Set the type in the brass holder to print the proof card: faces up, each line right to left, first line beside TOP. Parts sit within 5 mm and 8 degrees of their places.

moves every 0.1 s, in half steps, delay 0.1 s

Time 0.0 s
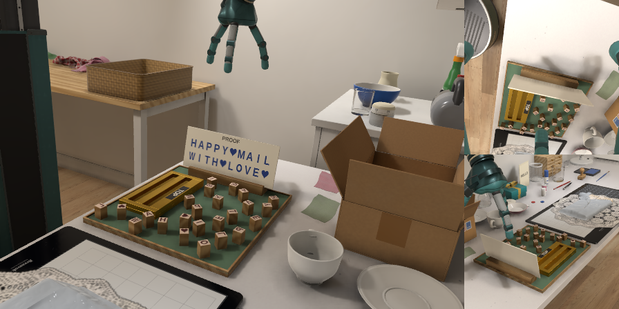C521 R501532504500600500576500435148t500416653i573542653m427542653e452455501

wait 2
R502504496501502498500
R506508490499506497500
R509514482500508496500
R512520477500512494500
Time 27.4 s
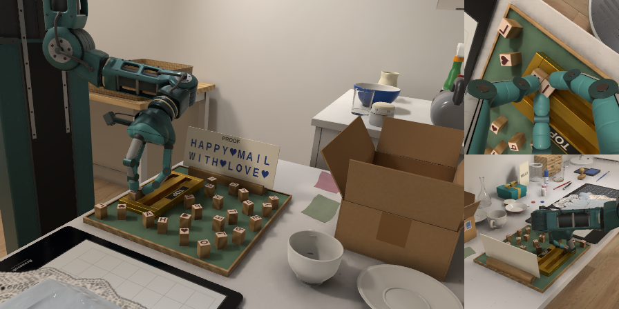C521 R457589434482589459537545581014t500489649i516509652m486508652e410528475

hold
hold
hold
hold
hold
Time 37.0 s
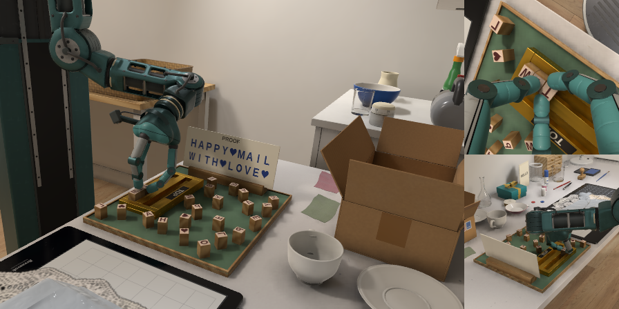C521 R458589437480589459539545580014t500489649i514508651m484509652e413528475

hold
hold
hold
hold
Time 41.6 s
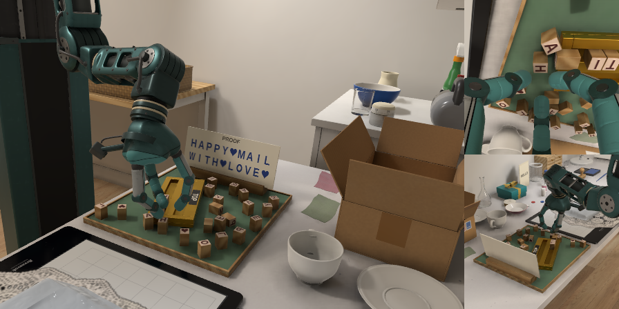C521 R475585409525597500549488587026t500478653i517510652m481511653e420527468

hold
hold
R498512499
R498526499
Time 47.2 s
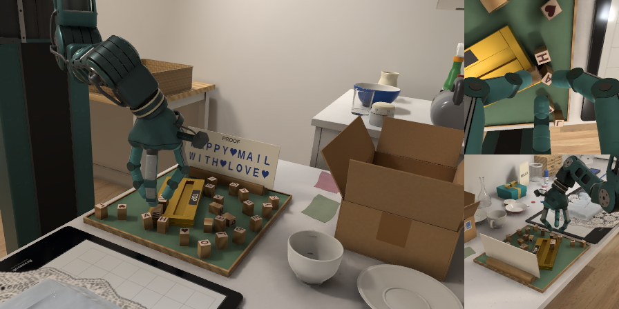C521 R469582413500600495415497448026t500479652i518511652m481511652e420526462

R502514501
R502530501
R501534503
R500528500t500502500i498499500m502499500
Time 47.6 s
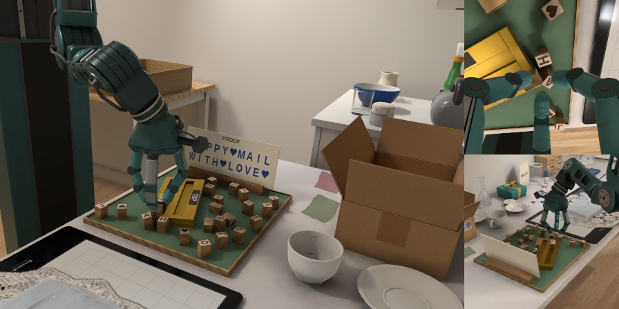C521 R470586413500600495415497448026t500479652i518511652m481511652e420526462

R500520500t500503499i496498499m504498499
R500512500t500502500i499499500m502499500
Rt500504500i497498500m504498500
R499502502t500499500m499500500
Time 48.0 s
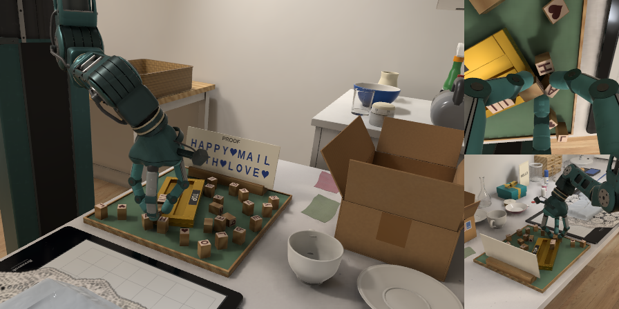C521 R470590413500600495415497448021t500481652i516509652m484510652e420526462

R499500502i497498500
R501498503t500503499i498499499m504498498
R501488503t500507498i495497497m509495497
R498480504500498496500m508495497
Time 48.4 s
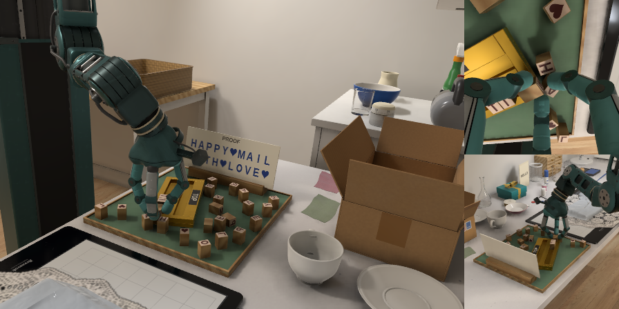C521 R470589413500600495415497448018t500481652i513508652m484509652e419526463

R492474510496482483500t500503499i499500500m504498499
R482476518489464469500i502501501
R473486530480446455500
R470496537470436447500i501500500m504497498
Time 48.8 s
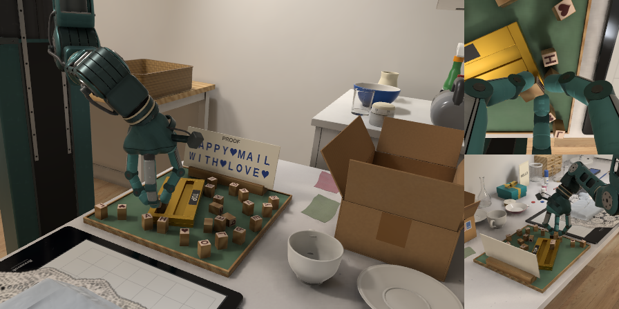C521 R468584416517598490426507433016t500482652i511507651m485509652e414527470

R470502537462436445500t500504498i499499499m505497497
R472504536455438447500t500506498i497498499m507496497
R474504537449444451500t500506497i497498498m507496496
R475504535444450451500
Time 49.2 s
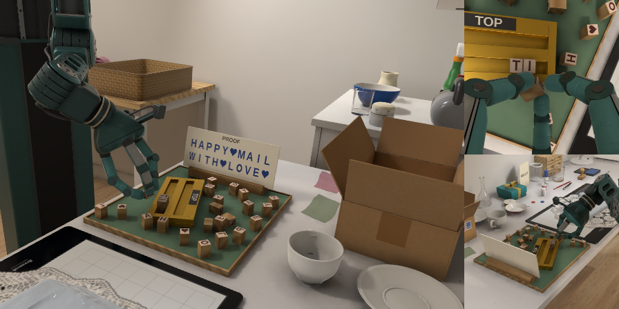C521 R462584424560578482467504406014t500482652i510506650m485509652e411527483

R475506535439456453500t500505498
R476506533434462456500
R479514530440470462500t500506498
R485528520455480473500
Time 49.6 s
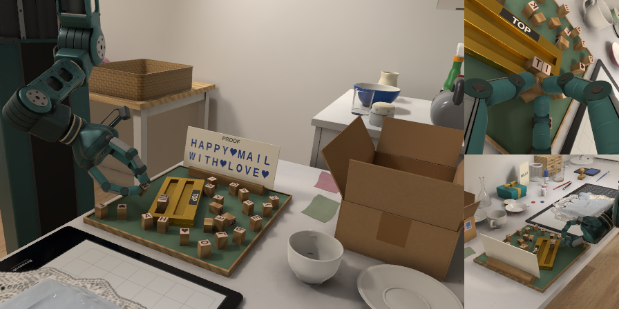C521 R458584431587543477491467406013t500482652i509505649m485508652e413527487

R493534512472490484500
R497528503
R499520502t500505498i501500501m506496498
R500512500t500503499i503502502m503498499
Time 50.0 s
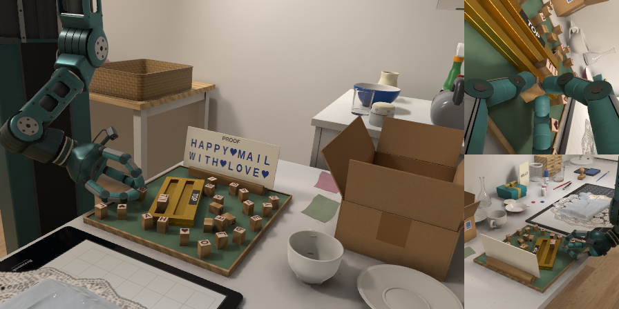C521 R456590433593529477493452412013t500482652i509505649m485509652e414527484

R500506500500500500500
hold
hold
hold
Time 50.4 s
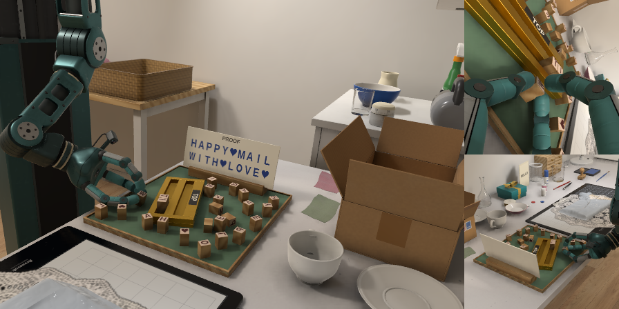C521 R456592433593529477493452412016t500482653i511507650m485509652e413527483

hold
R502500501t500502499m503498499
Rt500501500m501499500
R503500499t500499500m499500500
R503500499t500499500i501501500m499501500
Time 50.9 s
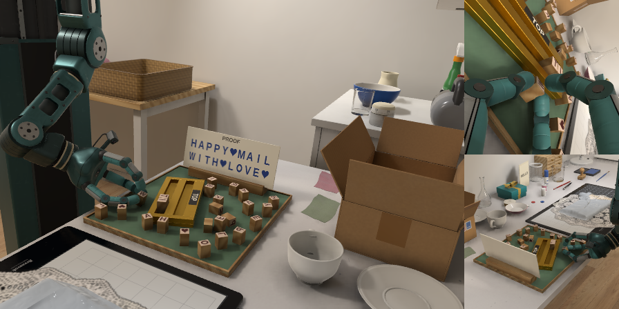C521 R456591433593529477493452412017t500481653i511507650m484509653e413527483

R503500499t500498500i502501500m498501500
R503498499t500498500i503502500
R500490500t500498500
R499482502i503502501m499501500
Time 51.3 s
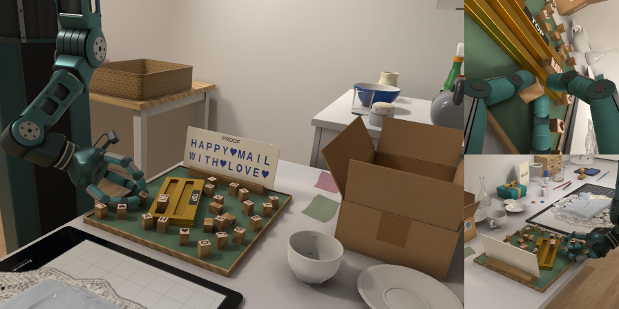C521 R457591433593529477493452412021t500479653i514508650m482510653e413527484

R500476500i503502502
R500474500497498503500i503502502
R499476497482492517500
R499482493467484534500
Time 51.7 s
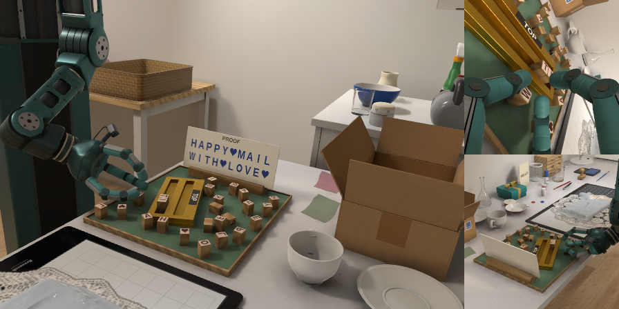C521 R457586433592531477495450414025t500478653i517510652m482511653e414527488

R499488491452472547500i501501500
R497494490444464557500
R498496488443456559500
R499496487446452558500
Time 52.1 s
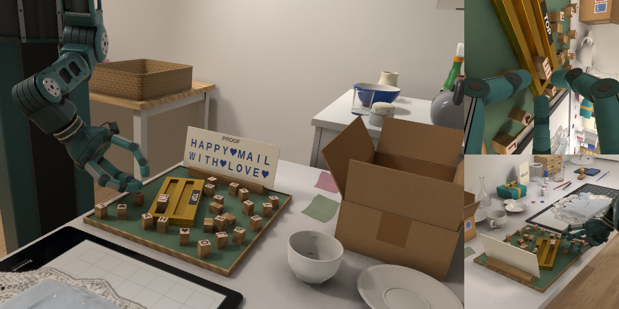C521 R456585431581556481535429440026t500478653i518510652m482511653e409525496

R500496489450446557500
R501496492457440558500
R501496492462436556500
R503498493466432555500
